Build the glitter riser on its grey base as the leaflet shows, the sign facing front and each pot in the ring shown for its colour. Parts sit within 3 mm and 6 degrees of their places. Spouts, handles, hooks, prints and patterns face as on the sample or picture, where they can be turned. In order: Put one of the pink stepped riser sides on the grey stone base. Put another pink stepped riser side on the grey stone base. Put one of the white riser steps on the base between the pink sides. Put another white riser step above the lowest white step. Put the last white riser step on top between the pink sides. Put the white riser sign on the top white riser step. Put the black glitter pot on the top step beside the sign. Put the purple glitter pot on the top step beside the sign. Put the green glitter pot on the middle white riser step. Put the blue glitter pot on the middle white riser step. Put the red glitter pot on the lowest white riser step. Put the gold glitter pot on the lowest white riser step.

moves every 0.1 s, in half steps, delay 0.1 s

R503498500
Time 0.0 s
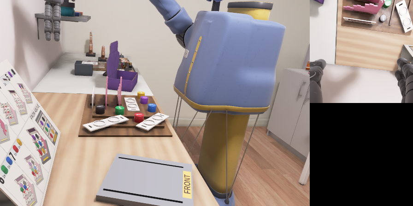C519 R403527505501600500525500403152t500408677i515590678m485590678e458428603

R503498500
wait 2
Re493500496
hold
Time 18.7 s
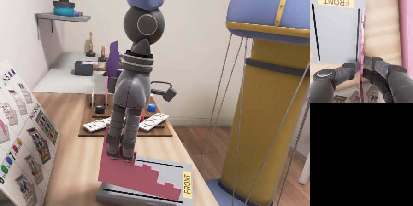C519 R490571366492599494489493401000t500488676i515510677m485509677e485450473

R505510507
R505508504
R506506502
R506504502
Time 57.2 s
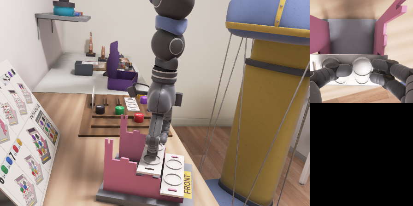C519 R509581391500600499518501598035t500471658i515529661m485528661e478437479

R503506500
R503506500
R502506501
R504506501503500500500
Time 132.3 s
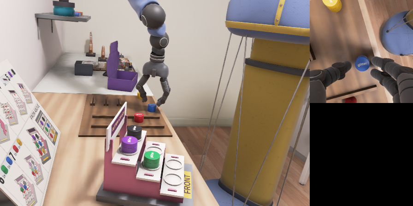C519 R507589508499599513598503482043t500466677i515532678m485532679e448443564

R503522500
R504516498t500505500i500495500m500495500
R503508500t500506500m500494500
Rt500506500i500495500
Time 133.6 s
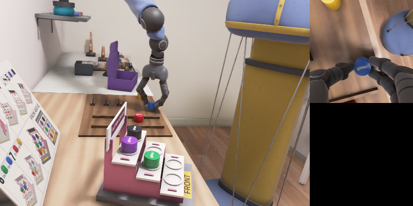C519 R507590508500599513598503482029t500474677i515525678m485526678e449447566

R503478500
hold
hold
hold
hold
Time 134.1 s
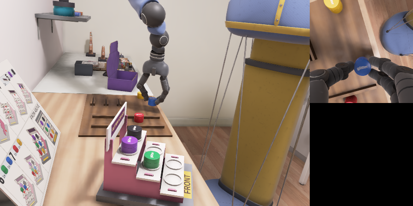C519 R507586508500599513598503482029t500474677i515525678m485526678e448444567

hold
R504496498
hold
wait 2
R503486487500496500500
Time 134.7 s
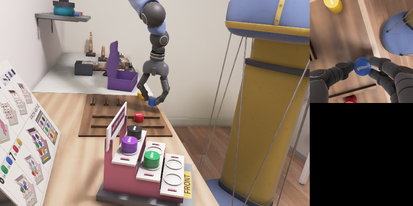C519 R507586508500599513598503482029t500474677i515525678m485526678e448444567

R504474471500490500500
R505466443497482500500
R507466416498472499500e500478431
R504468392500464500500e504474402
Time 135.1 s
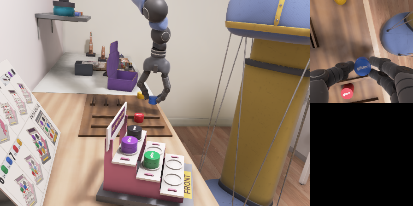C519 R508581500499599512600502491029t500474677i515525678m485526678e448442561

R505470376500460500500e510478392
R507470371497458500500e514478396
R506472372497458500500e519480400
R506472375497458500500e525476399
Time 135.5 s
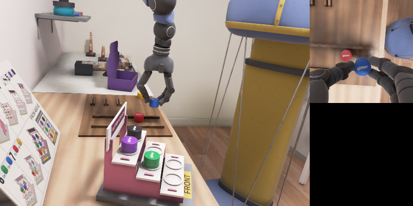C519 R508576473496599510598502521029t500474677i515525678m485526678e450437538

R506470372499458502500e526480403
R506472372499458502500e531478404
R506472375499458502500
R506472372499458502500
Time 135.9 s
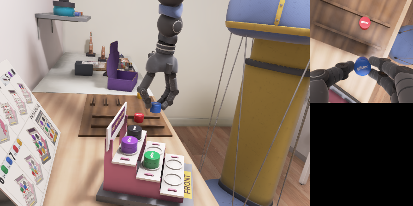C519 R508570446494599508586501550029t500474677i515525678m485526678e457432516

R507472373499460502500
R506472375499460502500
R506474375499458504500
R506480375499458504500e556478408
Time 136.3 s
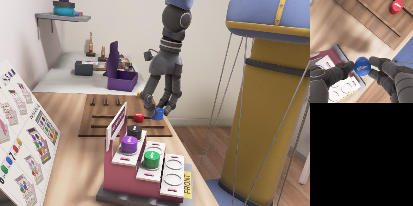C519 R509565419491599506567502574029t500474677i515525678m485526678e466428496

R508494382500460503500
R505516403499468502500
R504540432499478502500
R500544463497488503500
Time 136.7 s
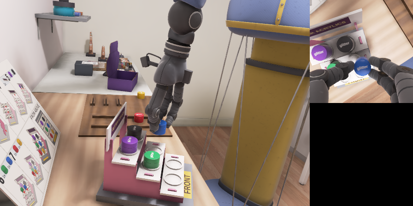C519 R510566395489599504546502589029t500474677i515525678m485526678e478425478

R502534486497494503500
R503518500
R503504503
hold
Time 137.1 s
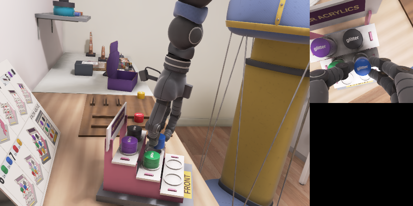C519 R509573392488599503541503591029t500474677i515525678m485526678e482430474

hold
R498506499
R493514496
R494514498
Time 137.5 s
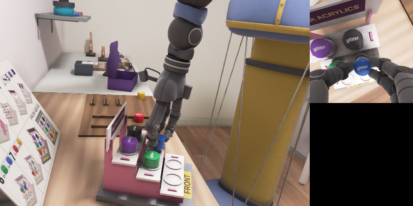C519 R509574392488599502542503591029t500474677i515525678m485526678e482431474

R498510499
R503508500
R504506501
hold
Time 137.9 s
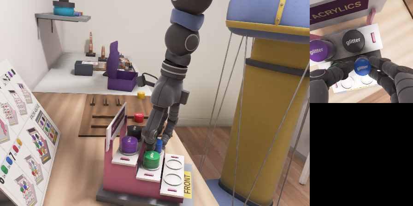C519 R508576391488599502542503591029t500474677i515525678m485526678e482433474

R503500500
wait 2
Rt500508498i500495499m500493499
Rt500503499i500498499m500498499
Rt500499500i500501500m500501500
Rt500498500i500502500m500502500
Rt500497500i500503500m500503500
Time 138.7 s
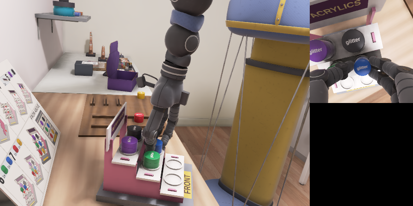C519 R508577391488599502542503591032t500472677i515526678m485527678e483433474

Rt500497500i500503500m500503500
hold
Ri500501500m500501500
R503494500
R503480500
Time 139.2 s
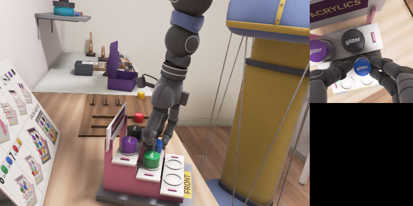C519 R508577391488599502542503591037t500469677i515529678m485530678e483434474

R503460503t500497500i500503500m500502500
R501436514500504500500e487458512
R498420530500508500500
R490430566501518498500
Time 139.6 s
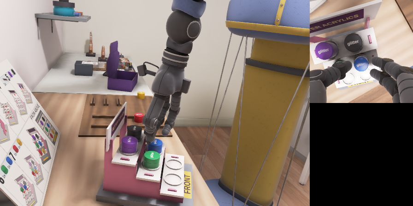C519 R508568393488599502543503590042t500467677i515531678m485531678e481428475

R485456602501528496500
R481490622501532496500
R480512626503534497500
R481524625504534498500e448518587
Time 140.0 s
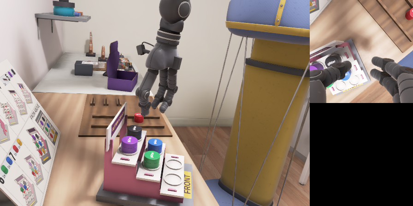C519 R505561415490599504560503580043t500466677i515532678m485532678e469422491

R481522622503534500500e452514588
R482522623504534498500e456520592
R483524626504534498500e458524599
R483526626504534498500e463524600
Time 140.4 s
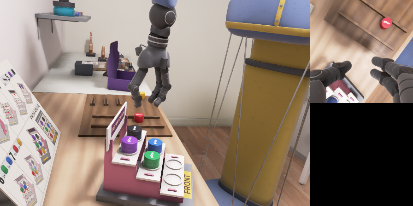C519 R500566441493599508578501562043t500466677i515532678m485532678e459426511

R482528623503534500500e467522601
R482534615503530500500
R484542600503526500500
R490556579504522498500
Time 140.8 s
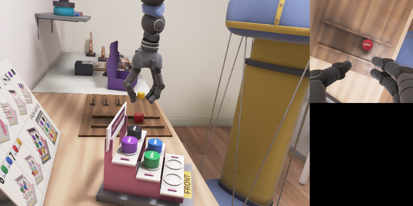C519 R496573467495599511590500543043t500466677i515532678m485532678e451430532

R494560553503516500500
R499550528
R501534511500502500500e500518506
R503516503e501508498
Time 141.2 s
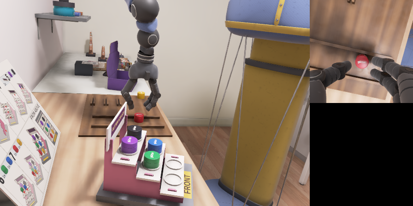C519 R494585477497599513594499534043t500466677i515532678m485532678e450439542

Re500504503
hold
hold
R502506501
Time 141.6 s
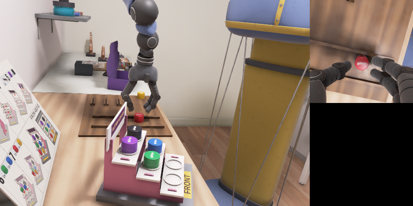C519 R494586477497599512594499534043t500466677i515532678m485532678e450439541

R500516500
R503524500
R503526500
R503522500
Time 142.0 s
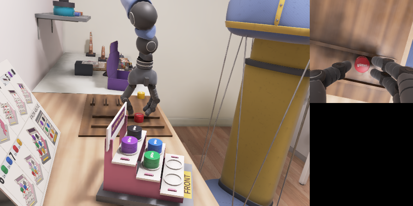C519 R494590477497599513594499534043t500466677i515532678m485532678e450442541

R502514501t500505500i500496500m500495500
R502508501t500506500i500495500m500494500
Rt500506500
R503500500t500506500i500495500m500494500
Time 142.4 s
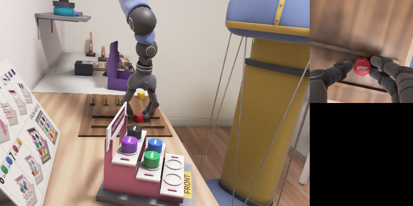C519 R494594477497599513594499534035t500471677i515529678m485528678e451445541

Rt500501500i500495500m500499500
Ri500495500
Rt500502499i500501500m500498499
R503496500t500507498i500499499m500495499
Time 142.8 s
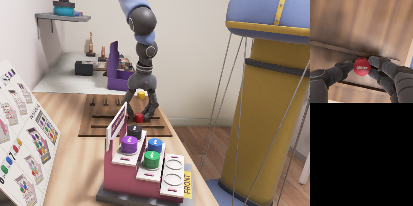C519 R494594477497599512594499534031t500472677i515525678m485527679e451445541

R503482500t500511497i500496498m500493498
R503462497t500511497i500494498m500492498
R507440480500494500500i500493498m500491497
R514428457500488500500e501454469
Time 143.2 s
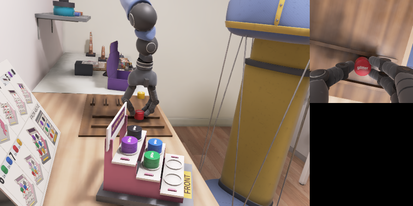C519 R494589477497599512594499534029t500474677i515525678m485527679e451443541

R525434423500478500500m500490497e510458434
R532446397500470500500t500510496i500493498e518468412
R535458384500464500500e527478399
R533466383500464500500e532482400
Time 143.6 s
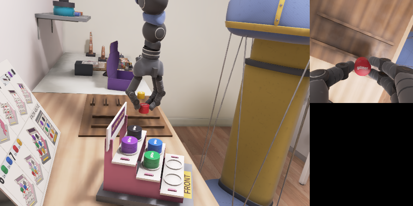C519 R499576459495599511586499550029t500474677i515525678m485526678e453434529

R535470382498464499500e536480401
R535472382497462500500
R535472382499462502500
R538470381499464502500
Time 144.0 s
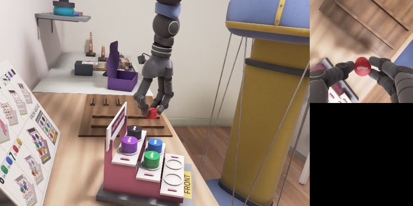C519 R505571434493599509569499572029t500474676i515525678m485526678e461430507

R537470379499464502500
R536472380499464502500e558482407
R536472380499462502500e564480409
R535472384499462502500
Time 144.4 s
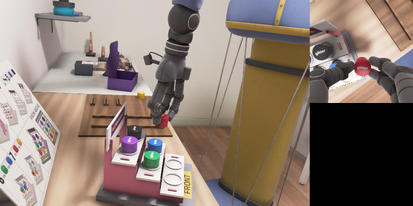C519 R513565408491599507547499588029t500474676i515525678m485526678e473426486

R535480382499462502500
R534494386499466502500
R530522402499470502500e573518426
R523548425499476502500
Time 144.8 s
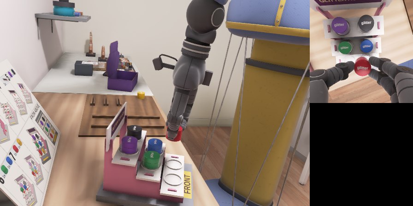C519 R519563383489599504522498597029t500474676i515525678m485526678e488424468

R515566452497484503500
R508574475497492503500
R502558491
R502540501
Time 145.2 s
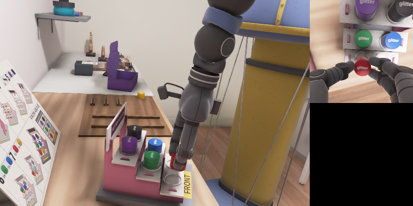C519 R522577373488599503512498599029t500474676i515525678m485526678e499432458

R503516503
R503504503
R502498501500500500500
hold
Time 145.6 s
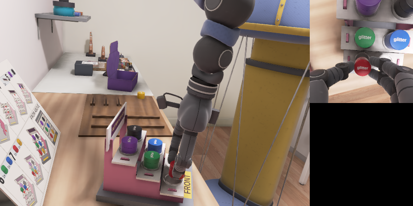C519 R522580373488599502512499599029t500474676i515525678m485526678e500436457

hold
R497504500
R493512502
R495514503
R499510502
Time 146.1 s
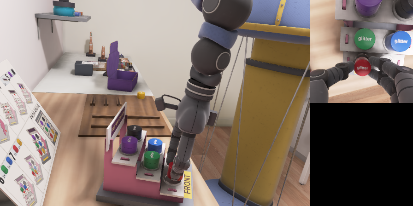C519 R521582373488599503512499599029t500474676i515525678m485526678e500437457

R502508501
R503506500
hold
R503500500
